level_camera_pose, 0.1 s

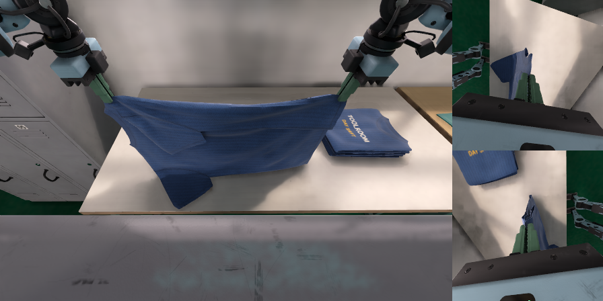R 313 278 405, 0 100 10, 0 10 -100, 3. L -317 279 400, 1 100 9, -1 -9 100, 4. Base. Head 0 52. Camera 1432, 0 79 62, 100 0 0
R578569351500600510500510400003 L421570350501600509499491600004 B500500500 E500500

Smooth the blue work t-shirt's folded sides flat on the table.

R578575357500599511500511401001 L421575355501599511499489599002
